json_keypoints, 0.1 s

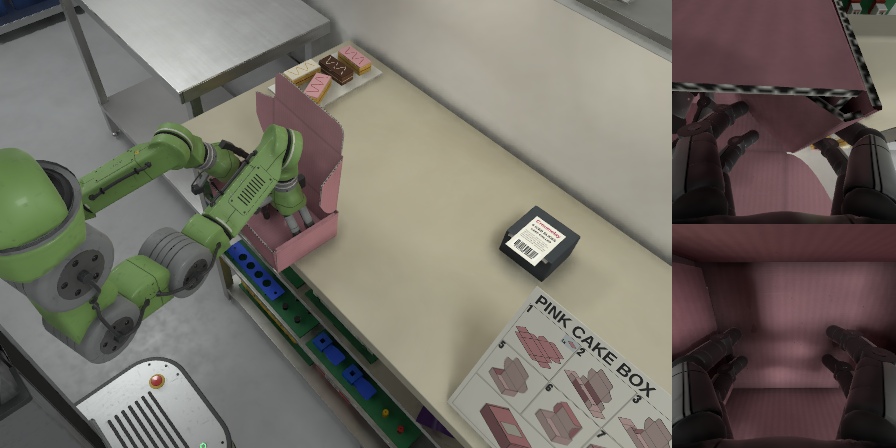R 532 -63 897, 1 0 -100, 1 100 0, 91, tips 18 -53 146, 18 54 147, -18 53 146, -18 -52 146. L 547 92 938, 67 -2 -74, 2 100 -1, 68, tips 18 37 147, 18 -46 148, -18 -38 147, -18 37 146. Base. Camera 64 -734 1958, 41 45 -79, 75 -66 2
{"right": {"points": [530.4, -63.8, 1017.1, 531.4, -118.6, 896.9, 532.4, -7.9, 897.4], "thumb": [18.4, -53.1, 146.1], "index": [18.4, 53.7, 146.6], "middle": [-18.4, 53.0, 146.5], "ring": [-18.4, -52.4, 146.4]}, "left": {"points": [466.5, 95.1, 1026.8, 548.5, 136.1, 937.8, 546.4, 48.2, 938.7], "thumb": [18.4, 37.5, 146.8], "index": [18.4, -46.4, 147.6], "middle": [-18.4, -37.6, 146.9], "ring": [-18.4, 36.8, 146.5]}, "base": [0.0, 0.0, 0.000]}

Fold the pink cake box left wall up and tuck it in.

{"right": {"points": [529.3, -63.7, 1003.4, 529.1, -120.8, 883.5, 530.2, -7.2, 883.2], "thumb": [18.4, -53.2, 146.1], "index": [18.4, 55.7, 147.2], "middle": [-18.4, 52.6, 146.5], "ring": [-18.4, -53.4, 147.4]}, "left": {"points": [464.2, 96.4, 1020.2, 551.3, 129.6, 936.8, 549.5, 58.8, 936.9], "thumb": [18.4, 37.4, 146.8], "index": [18.4, -36.4, 147.6], "middle": [-18.4, -37.7, 147.0], "ring": [-18.4, 37.4, 146.5]}}
